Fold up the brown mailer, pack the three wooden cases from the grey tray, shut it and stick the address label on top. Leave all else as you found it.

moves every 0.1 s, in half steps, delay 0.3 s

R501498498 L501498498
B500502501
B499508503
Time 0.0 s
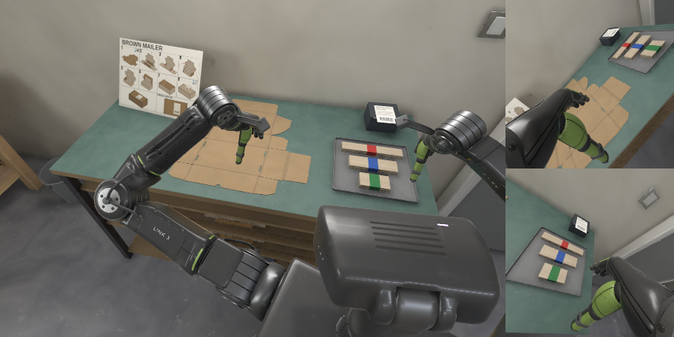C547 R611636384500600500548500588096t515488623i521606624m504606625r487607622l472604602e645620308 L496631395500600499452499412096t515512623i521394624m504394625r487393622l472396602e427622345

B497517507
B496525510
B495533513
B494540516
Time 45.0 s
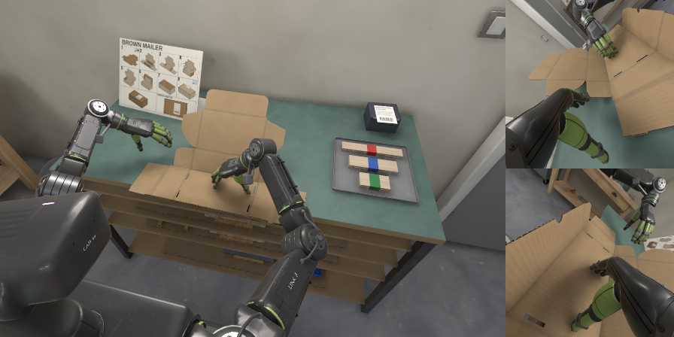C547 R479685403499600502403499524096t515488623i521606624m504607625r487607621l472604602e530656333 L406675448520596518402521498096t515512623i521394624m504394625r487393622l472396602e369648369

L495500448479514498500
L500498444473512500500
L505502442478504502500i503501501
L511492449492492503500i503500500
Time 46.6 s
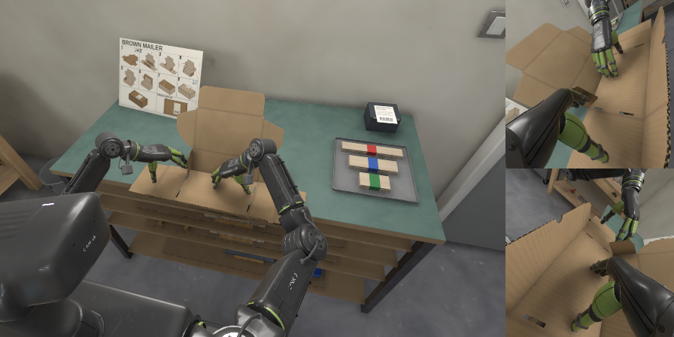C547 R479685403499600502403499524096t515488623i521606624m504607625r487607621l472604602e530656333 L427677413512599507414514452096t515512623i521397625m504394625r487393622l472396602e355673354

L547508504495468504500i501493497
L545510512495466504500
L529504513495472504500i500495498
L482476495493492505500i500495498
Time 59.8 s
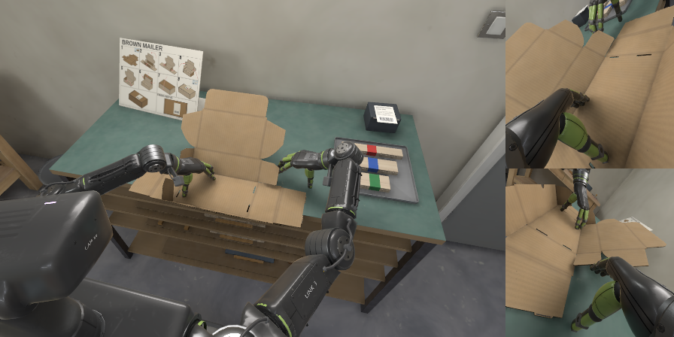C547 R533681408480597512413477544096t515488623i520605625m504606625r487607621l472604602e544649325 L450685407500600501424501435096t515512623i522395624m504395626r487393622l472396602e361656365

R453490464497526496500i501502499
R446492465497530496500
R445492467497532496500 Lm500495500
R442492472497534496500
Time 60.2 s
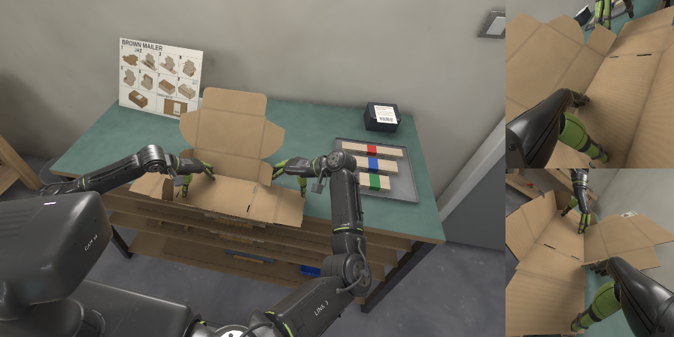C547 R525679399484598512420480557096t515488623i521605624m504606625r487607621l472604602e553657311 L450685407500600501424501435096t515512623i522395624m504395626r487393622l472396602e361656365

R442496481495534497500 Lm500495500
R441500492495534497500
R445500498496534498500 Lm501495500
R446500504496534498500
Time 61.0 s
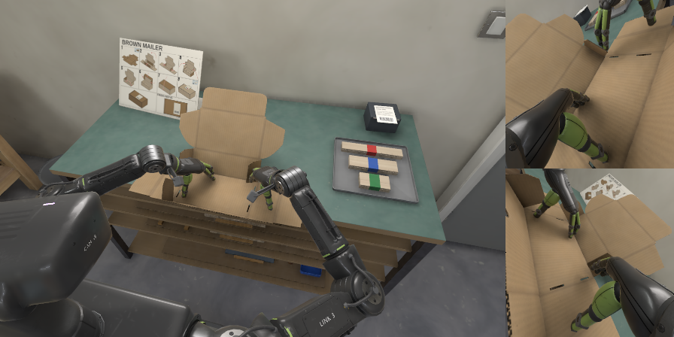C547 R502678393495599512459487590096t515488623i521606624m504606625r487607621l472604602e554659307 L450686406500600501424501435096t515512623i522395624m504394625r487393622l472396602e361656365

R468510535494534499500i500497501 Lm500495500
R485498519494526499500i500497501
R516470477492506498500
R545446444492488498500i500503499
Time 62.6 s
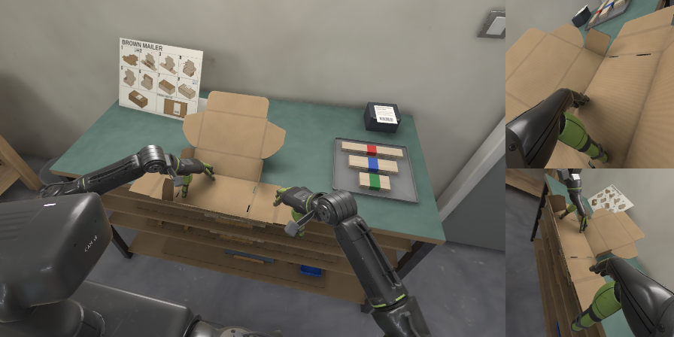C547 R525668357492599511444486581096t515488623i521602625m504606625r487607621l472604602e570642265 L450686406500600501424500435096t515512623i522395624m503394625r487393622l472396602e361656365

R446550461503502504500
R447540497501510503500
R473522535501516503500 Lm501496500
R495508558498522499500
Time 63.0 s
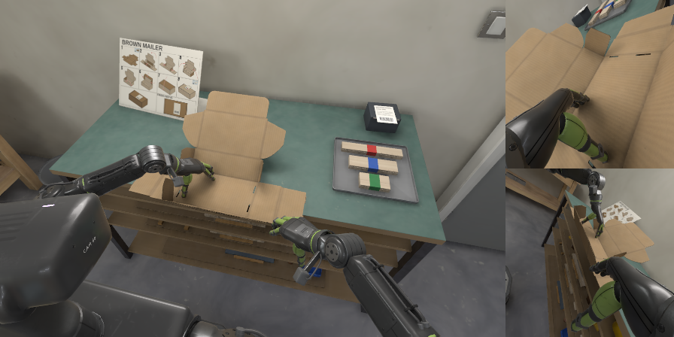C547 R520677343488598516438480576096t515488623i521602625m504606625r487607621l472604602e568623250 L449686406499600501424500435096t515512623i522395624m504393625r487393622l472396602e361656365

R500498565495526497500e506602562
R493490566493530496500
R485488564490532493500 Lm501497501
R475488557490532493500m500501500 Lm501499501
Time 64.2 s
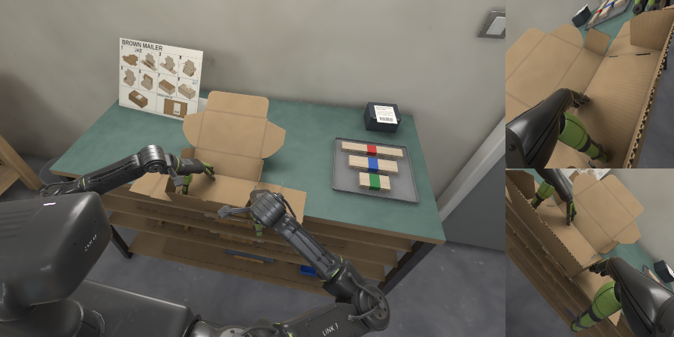C547 R500676370499600502495498600096t515488623i521601626m504607626r487607621l472604602e558662299 L450686407500600501424500435096t515512623i522395624m504391625r487393622l472396602e361656365

R443504493488524501500i501505498e468464558
R454506489491520500500e475470543 Lm501502502
R477504492496510500500 Lm500503501
Ri501499501
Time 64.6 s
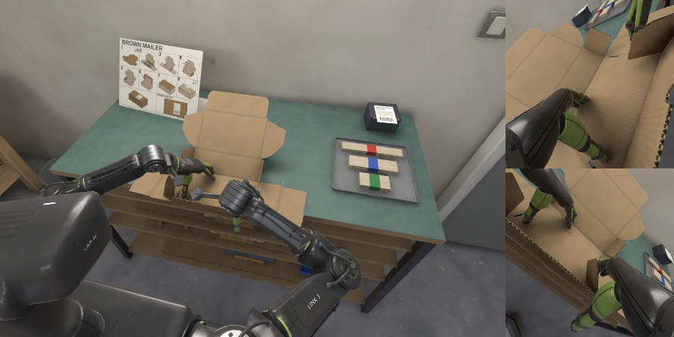C547 R487676371498600492515508598096t515488623i521607623m504606626r487607621l472604602e547659317 L450686407500600501424500435096t515513623i522395624m504392625r487393622l472396602e361656365

Ri500498501
Ri500497501 Lt500499500m500504502
Ri500497501
Ri500497501
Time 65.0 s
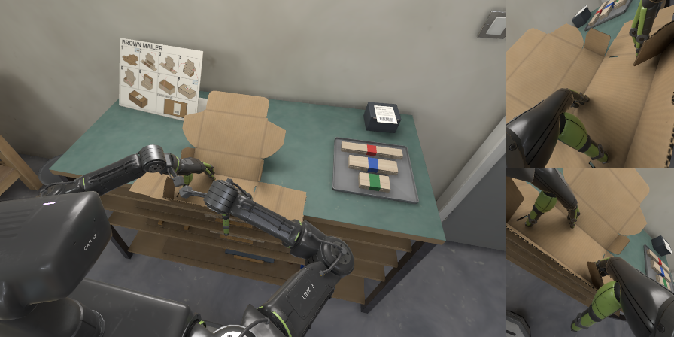C547 R482677369498599489522511597096t515488623i521610623m504606626r487607621l472604602e543655323 L450686407500600501424501435096t515513623i522395624m504392625r487393622l472396602e361656365

R499500502
R498502504 Lt501500500m500505502
hold
R500500500i501503499
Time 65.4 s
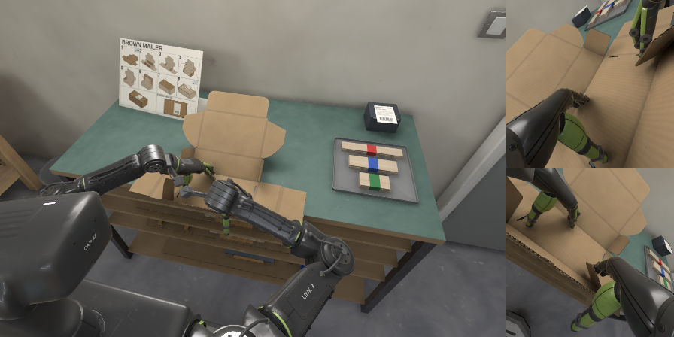C547 R482677369498599489522511597096t515488623i521604625m504606626r487607621l472604602e543655323 L450686407500600501424501435096t515512623i522395624m504392625r487393622l472396602e361656365

Lm500505502
Ri501504499
R496500498 Lm500506502
R480504487497510501500e490486515
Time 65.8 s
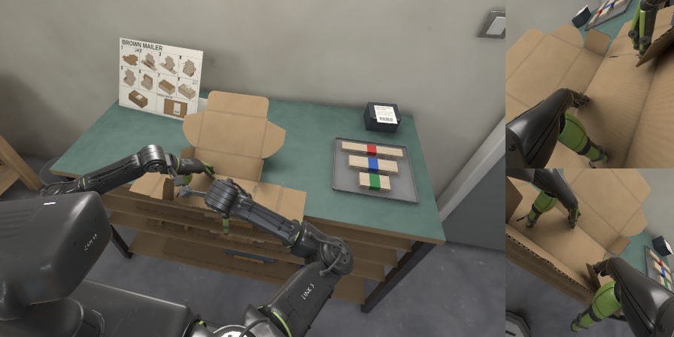C547 R482677370498599489522511597096t515488623i521604625m504606626r487607621l472604602e543655323 L450686407500600501424501435096t515512623i522395624m504392625r487393622l472396602e361656365

R466508478495518502500e484472526
R493490501500508500500e508446511 Lm500506502
R528470528505492498500e533432488
R533474528i500498501 Lt499500500
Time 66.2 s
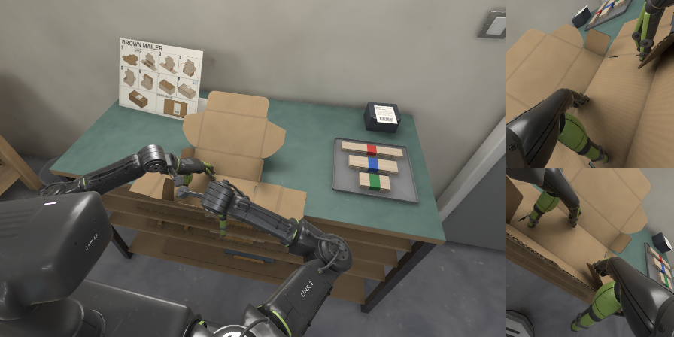C547 R478678367496599487529513595096t515488623i521608623m504606626r487607621l472604602e541653326 L450686407500600501424501435096t515512623i522395624m504393625r487393622l472396602e361656365

R515488510502496501500 Lm500507502
hold
Ri500499501
hold
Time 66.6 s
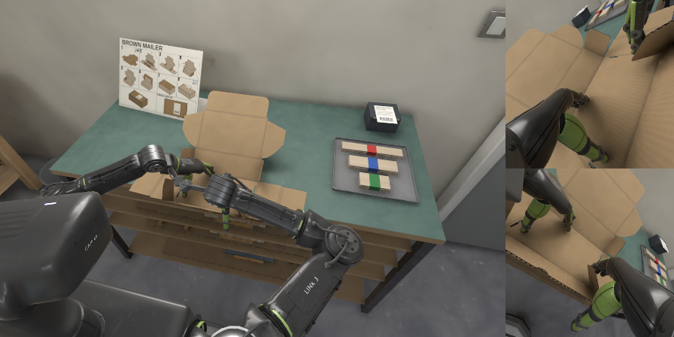C547 R482674371497599490525510596096t515488623i521607624m504606626r487607621l472604602e546644324 L450686407500600501424501435096t515513623i522395624m504393625r487393622l472396602e361656365

R500500500
Ri500499500 Lm500507502
hold
hold
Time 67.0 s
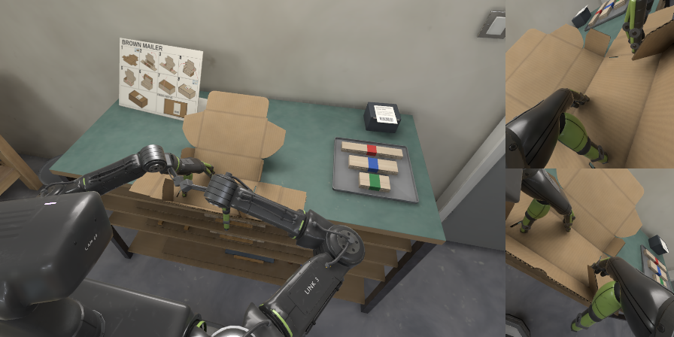C547 R482674372497599490525510596096t515488623i521606624m504606626r487607621l472604602e546644324 L450686407500600501424501435096t515513623i522395624m504393625r487393622l472396602e361656365

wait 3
Ri499499500 Lm500508502
Ri499497501
Ri499496501
Ri500495502
Ri500495502
Ri501495502
Ri501495501
hold
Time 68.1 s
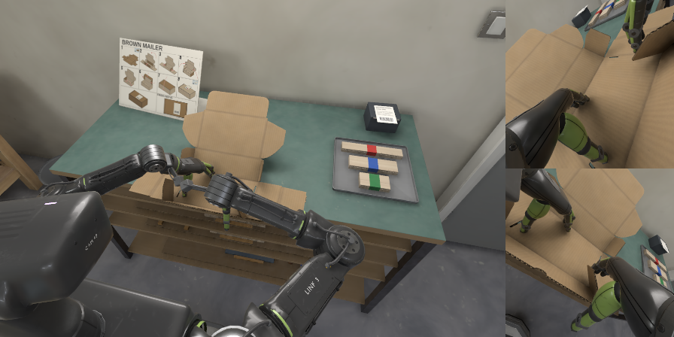C547 R482674372497599490525510596096t515488623i520603625m504606626r487607621l472604602e546644324 L450686407500600501424501436096t515513623i522395624m504393625r487393622l472396602e361656365

Ri500498500
Ri500500499 Lm500508503
Ri500501500
Ri500499501
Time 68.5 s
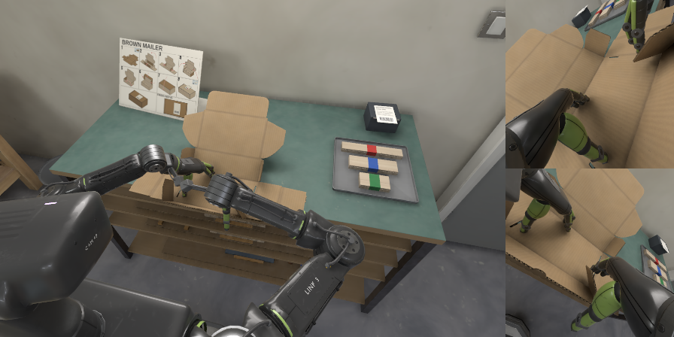C547 R482674372497599490525510596096t515488623i521598626m504606626r487607621l472604602e546644324 L450686407500600501424501436096t515513623i522395624m504393625r487393622l472396602e361656365

Ri500499501
Ri500498500
hold
Ri500500499 Lm501508502
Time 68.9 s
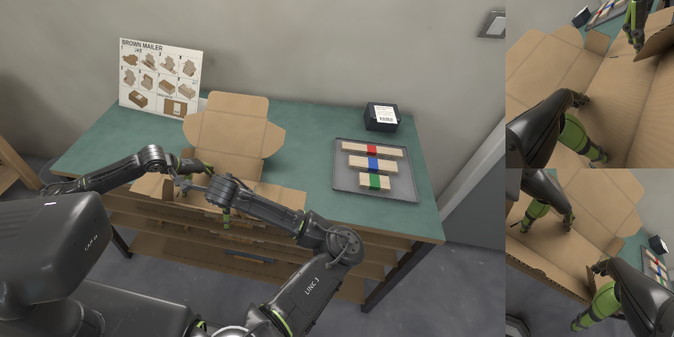C547 R482674372497599490525510596096t515488623i521599626m504606626r487607621l472604602e546644324 L450686407500600501424501436096t515513623i522395624m504393626r487393622l472396602e361656365

hold
hold
Ri500499501 Lm500508501
Ri500498501
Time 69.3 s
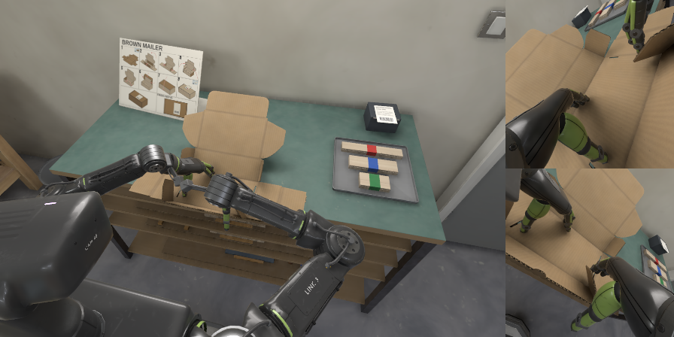C547 R482674372497599490525510596096t515488623i521598626m504606626r487607621l472604602e546644324 L450686407500600501424501436096t515513623i522395624m504393626r487393622l472396602e361656365

Ri500497501
hold
R496500503500494500500 Lt501500500
R494502508503482499500i501498501
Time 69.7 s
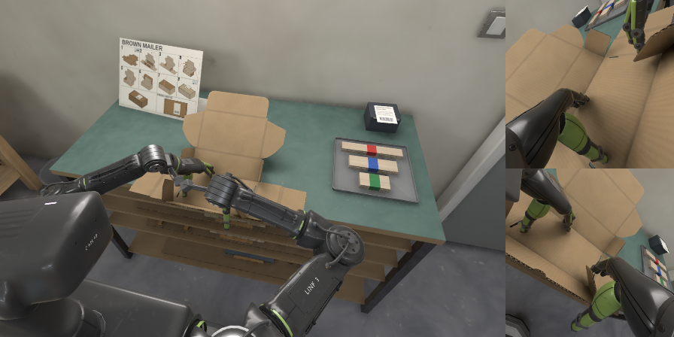C547 R482674372497599490525510596096t515488623i520597626m504606626r487607621l472604602e546644324 L450686407500600501424501435096t515513623i522395624m504393625r487393622l472396602e361656365

R494502512506472501500 Lt501499500
R493504514506468501500
R494504512506468501500i500500499
R491504513506468501500i500502499 Lm501509503
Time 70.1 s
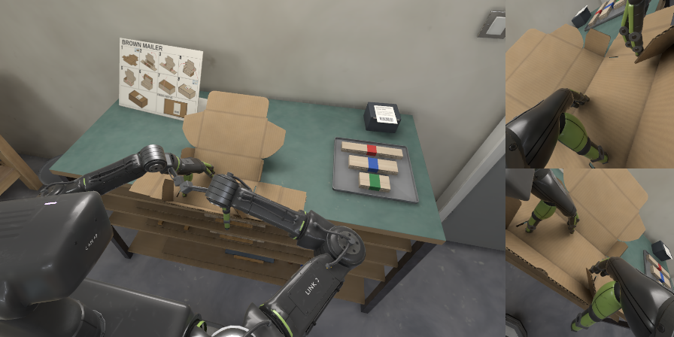C547 R482674373498600491516509598096t515488623i521596627m504606626r487607621l472604602e547644324 L450686407500600501424501436096t515513623i522395624m504393625r487393622l472396602e361656365

R491502513506470501500i500504499
R493504514506470501500i500509498
R495498518504470500500i500508498
R498488526500472500500i500506498 Lm500509502
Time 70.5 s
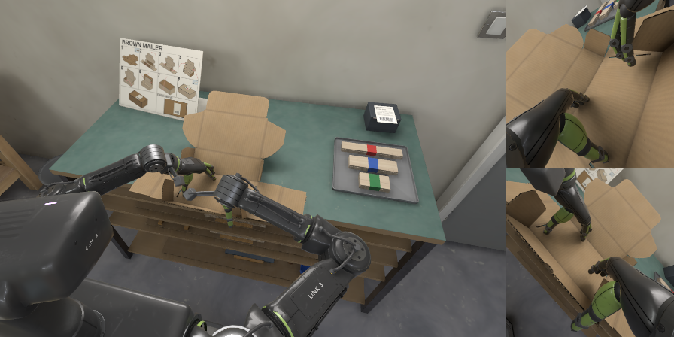C547 R480675376500600496492504600096t515488623i521596626m504606626r487607621l472604602e549646321 L450686407500600501424501436096t516512623i522395624m504393625r487393622l472396602e361656365

R500480538496476498500
R506480553490484497500e482476527
R508496540482492495500t498503501i500501500
R505532498477496492500
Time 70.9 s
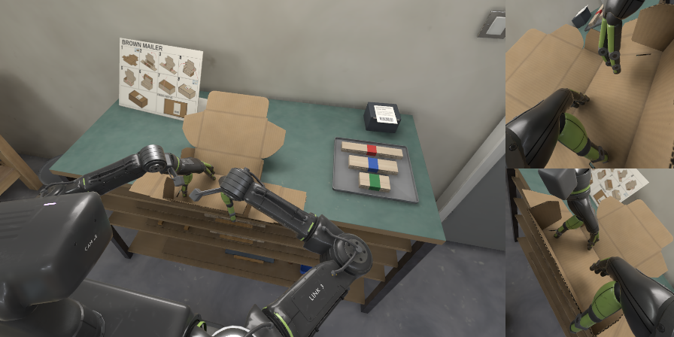C547 R479673382501600497469503595096t516486622i521605624m504606626r487607621l472604602e549645321 L450686407500600501424501435096t516512623i522395624m504393625r487393622l472396602e361656365

R502556474480498492500t498503501 Lt499500500
R503562481488500496500
R502546496t499503501 L496500495493500505500
R500524500 L496466495495500502500
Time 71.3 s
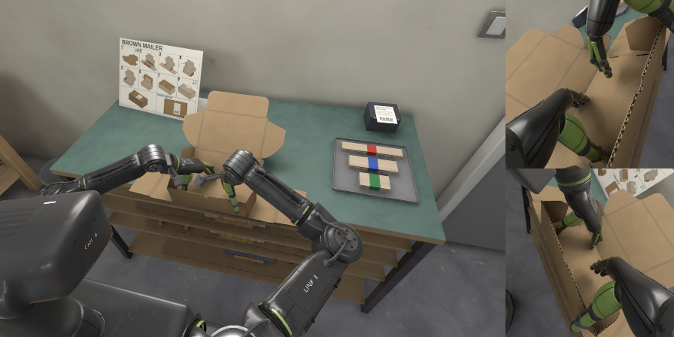C547 R480679384507598482465519592096t515487623i521606624m504606626r487607621l472604602e545644325 L450686407500600501424501436096t516512623i522395624m504394625r487393622l472396602e361656365

L498430499498498499500e502460513
Rm500503500 L502410501m500496499
L502412501m500493498
L501412503m500493498
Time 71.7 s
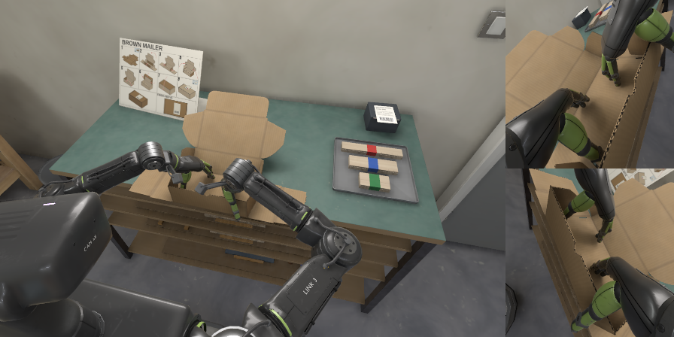C547 R480682384507598484465518592096t515487623i521606624m504604625r487607621l472604602e546646324 L450678406501600500424501435096t515512623i522395624m504402627r487393622l472396602e361652367

Rm500504501 L496430507499506497500m500496499
L487468516498518490500
Rm500505501 L479500527499526484500
L475510530499530479500
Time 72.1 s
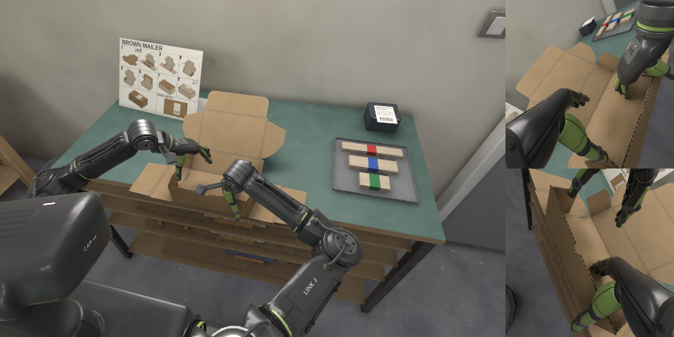C547 R480682384507598484465517592096t515488623i521606624m504604624r487607621l472604602e546646324 L450661406501600500424501436096t515512623i522395624m504395625r487393622l472396602e363644369

Rm500506501 L477510531499530479500
L478512529499528481500
Rt500502500m500507500 L478512529499528481500
L477512531499530481500
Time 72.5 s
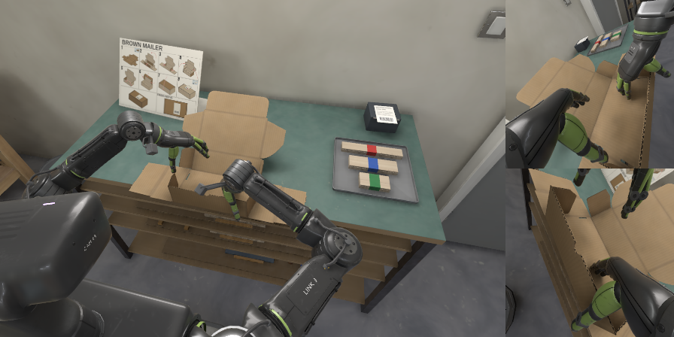C547 R480682384507599484465517592096t515488623i521606624m504604625r487607621l472604602e546646324 L446661411513599498413510452096t515512623i522395624m504394625r487393622l472396602e359646367

Rt500501500m500508500 L479512532499530481500
Rt500499500 L480512530500530482500
Rm499510500 L481512528500530482500
Rt500499499 L480514530498528483500
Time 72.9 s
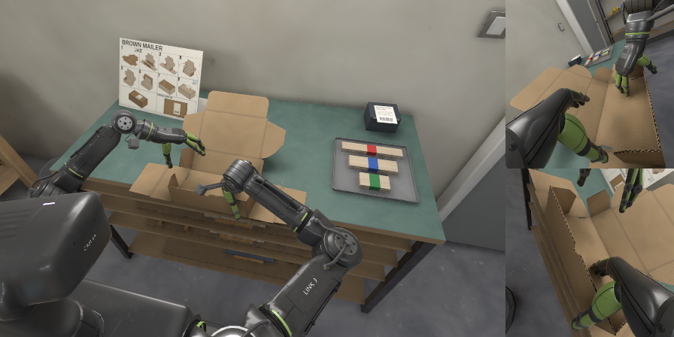C547 R480682384506599484465517592096t515490623i521606624m504604625r487607621l472604602e546646324 L441663417527596492407524473096t515512623i522395624m504394625r487393622l472396602e358651366

R502518496m499511499 L480512530498528483500
L482512527499526484500
Rm499512499 L486510522500524487500
Rt500502500 L493506514500514491500
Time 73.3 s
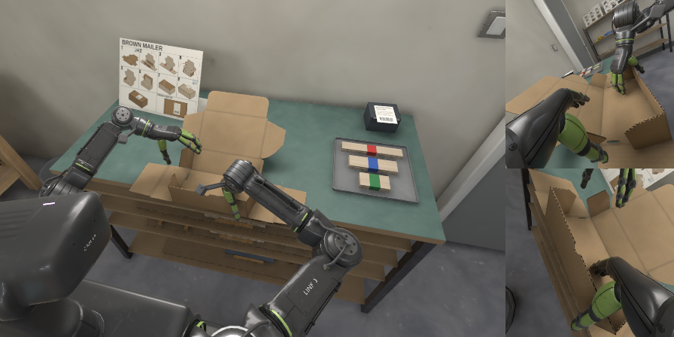C547 R480682384506599485465517592096t515489623i521606624m504604626r487607621l472604602e546646324 L437665423538591484407537494096t515512623i522395624m504394625r487393622l472396602e365652367

Rt500503501m499513498
Rt500504501
Rt500504502m499514498
Rt500503501
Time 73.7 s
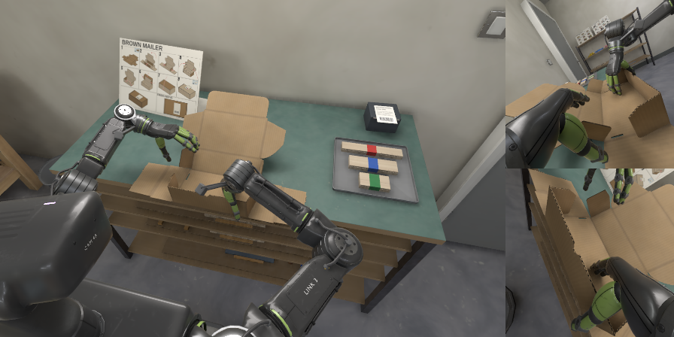C547 R480682384506599485465517592096t516489622i521606624m504604626r487607621l472604602e546646324 L435666427544587478412546507096t515512623i522395624m504394625r487393622l472396602e376646371

Rt499501500
Rm499514497 L498502499
hold
Rm499515497
L502498501500502500500
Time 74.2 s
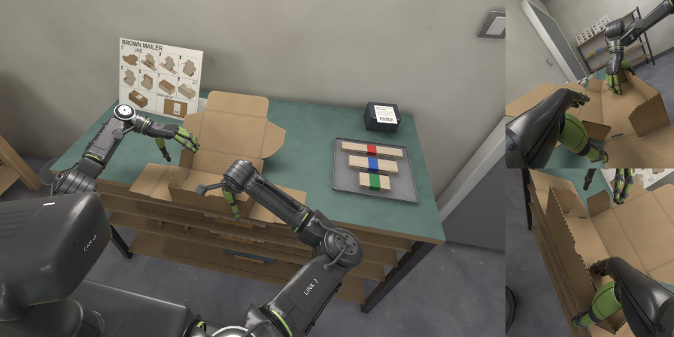C547 R480682384506599484465517592096t516493624i521606624m504605626r487607621l472604602e546646324 L435666427544587478411546506096t515512623i522395624m504394625r487393622l472396602e376646371

Rm499515498
Rm499516498
Lt501499501i500499500l500501501
Rm498516497 Lt520487503i500493497m500496500r500499499
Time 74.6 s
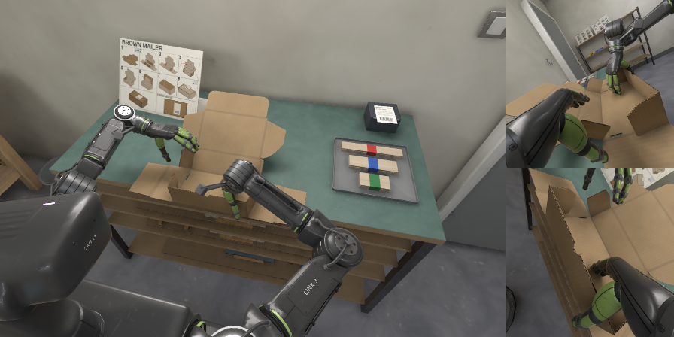C547 R480682384506599484465517592096t515492623i521606624m504605625r487607621l472604602e546646324 L435666427544587478411546507096t515512623i522395624m504394625r487393622l472396602e377646371

Rt500501500 L499500502t550458496i502479489m500486497r499491497l499498499
Lt559429477i504469480m500472492r498480491l496496497
Rm499511498 Lt536412458i505469475m500464484r497476487l491486488
Rm500508499 Lt498422455i504479480m500468480r497477485l490484486
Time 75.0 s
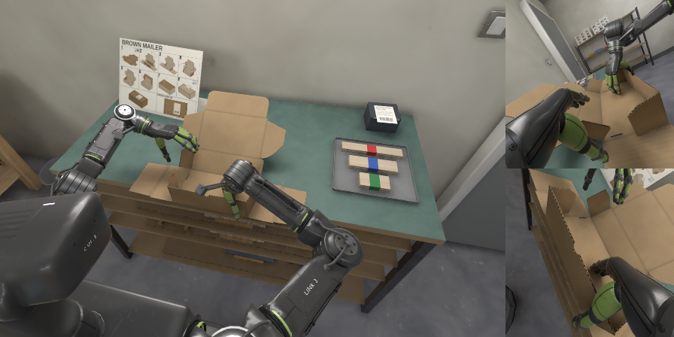C547 R480682384506599484465517592096t515492623i521606624m504609625r487607621l472604602e546646324 L435666427543587478411546507096t525506625i522392623m504392625r487393621l472396603e377646371

Rm500507499 Lt480451470i502490489m500485489l492487487
Rt500500501m500506500 L500500500t480478488m500491491r498490491
Rm500505500 Lt489492497i500497496r499493492
Rm500504500 Lt494497499l499497497
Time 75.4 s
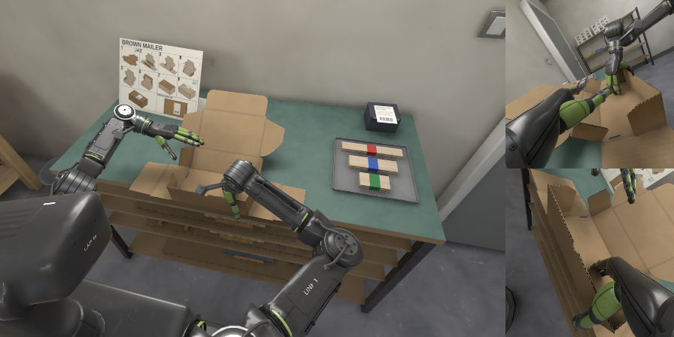C547 R480682384506599485465517592096t515493623i521606624m503612624r487607621l472604602e546646324 L435666427543587478411546507039t572410581i526360601m504352608r484365607l463383592e377646371

Rt501500499m500503500
Rt501500499m500502500
Rm500501501 Ll500499499
Ll500501500
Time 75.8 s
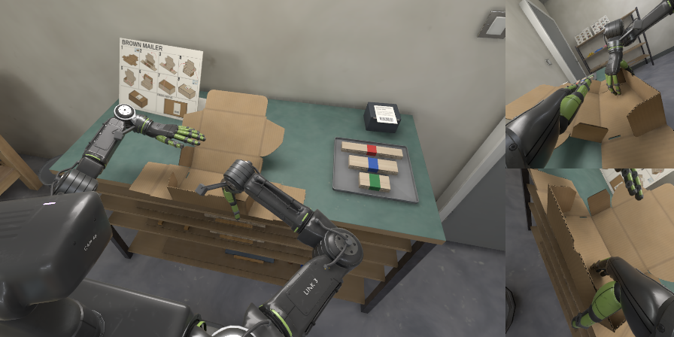C547 R480682384506599485465516592096t515492624i521606624m503611624r487607621l472604602e546646324 L435666427543587478411546507029t557397575i526359601m504347602r483356598l460379587e377646371

Rt499500500m500500501 L503510504497494501500l500501500
Rm501500501 L505528512492484503500
Rm501499502 L505538516489480503500l500499499
Rm501498502 L507540517489478503500
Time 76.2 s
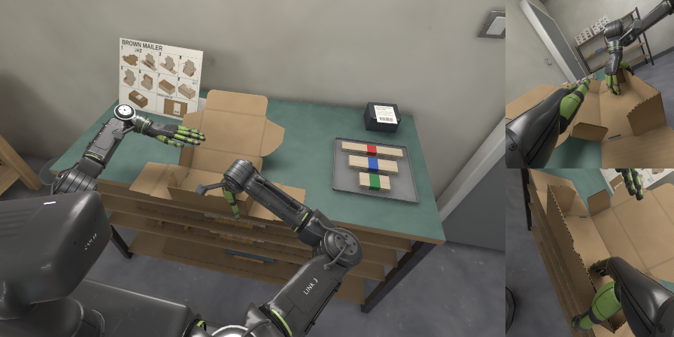C547 R480682384506599485465516592096t517492623i521606624m504610624r487607621l472604602e546646324 L435666427543587478411546507028t555396575i526359600m504346602r482356597l460377585e377646371

L503540506491486504500
Rm500497502 L496542491495498504500
L492536485504508502500
Rt499501500m500496502 L490522484510516498500
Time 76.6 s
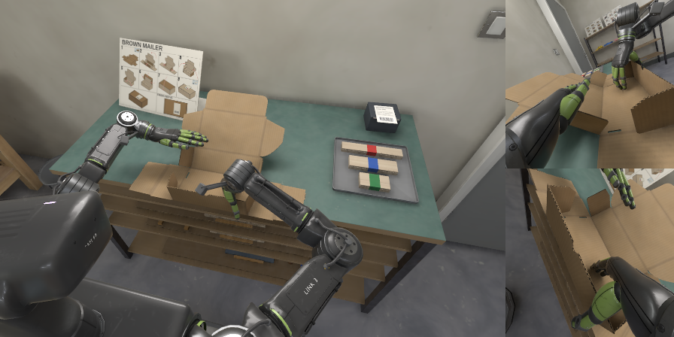C547 R480682385506599485465516592096t516491623i521606624m504610625r487607621l472604602e546646324 L436674430545587478411544491028t555396575i526359600m504346602r483356597l460377585e376650370

Rm501495502 L490512484516520495500
L493506483521524491500
Rm501494502 L494506477517524489500
L497506467506524488500
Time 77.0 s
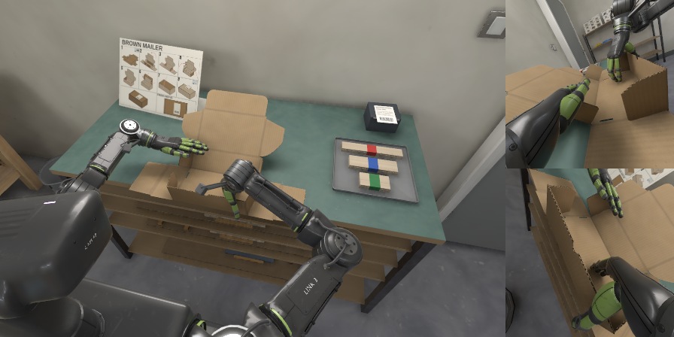C547 R480682385506599485465516592096t516491623i521606624m504609625r487607621l472604602e546646324 L434682428542588477410543496028t555396575i526359600m504346602r483356597l460377585e376654369

Rm501493502 L496508460498518486500m501500499
L501512455495510484500r500499500e469540482
Rm501492502 L502516454495504484500m501500500
Rm500492503 L503522454493502483500m500500501r500501502
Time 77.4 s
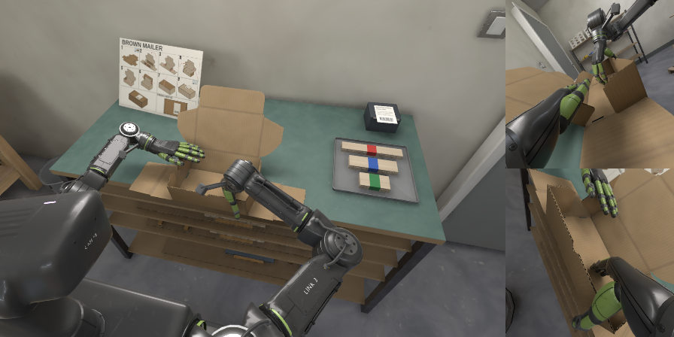C547 R480682385506599485465516592096t515492623i521606624m504609625r487607621l472604602e546646324 L433683422547586478416551518029t555396575i526359600m504346602r482355597l460377585e374658368

L502522465493500487500l500501501
Rm501491503 L502518483t499500500r499501501
Rm501490503 Lt502501501r500501500l500502503
Lt504502502m500500499
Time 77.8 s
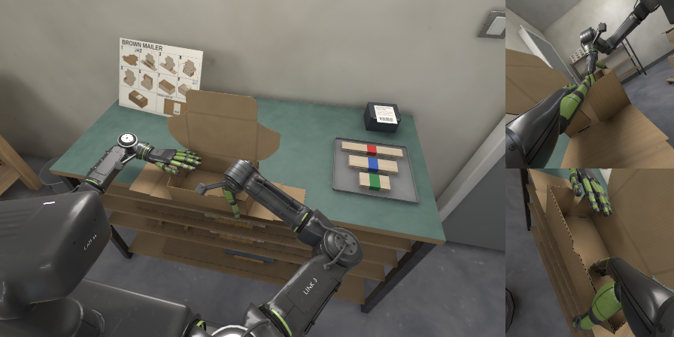C547 R480682385506599485465516592096t515492623i521606624m504609625r487607621l472604602e546646324 L434685413558578475425563520027t552395574i526359600m505346601r483355597l460376583e367667362

Rm501490502 Lt505502502r500500499
Rm501489502 Lt506503502m500500499
Lt506503501r500499500l500504504
Rm501488502 Lt508504501
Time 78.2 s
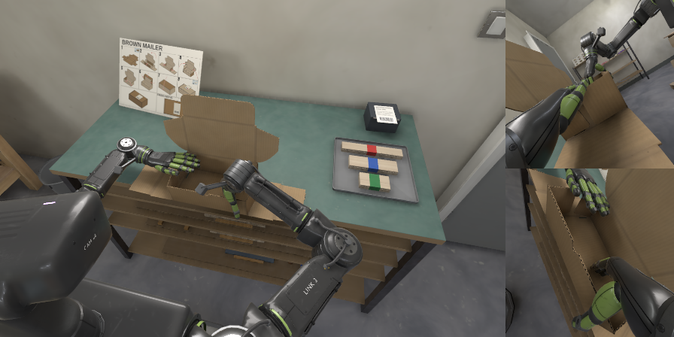C547 R480682385506599485465516592096t515492623i521606624m504609625r487607621l472604602e546646324 L434685412559577475425564519026t551394574i526359600m505347602r482356598l460375583e367668362

Lt505503501l499503504
R502514492 Lt507504501l499503503
R500482491m501487503 Lt506503502
R497438494492498498500t500500501 Lt504502502l499503503
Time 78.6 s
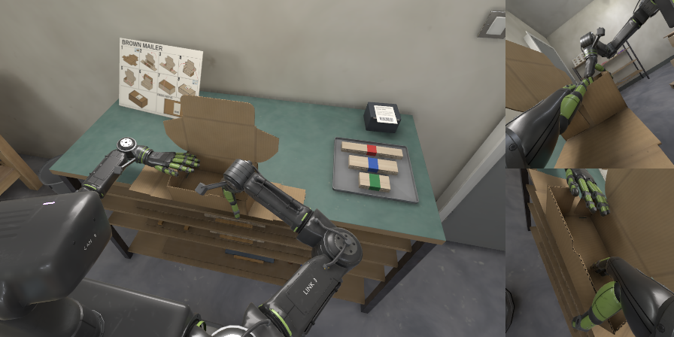C547 R480682385506599485465516592096t515492623i521606624m504608625r487607621l472604602e546646324 L434685412559577475425564519027t554395574i526359600m505347601r482355597l461377585e367668362

R497400489502498501500t500498501m500500501 Lt504503502l499502503
R503396477510498503500t500496500m499508498e515452492 Lt504503502l499503503
R520406470515496506500m499509498e529458475 Lt505503502l499503504
R535424471514492507500m499506498 Lt501501501l499503503
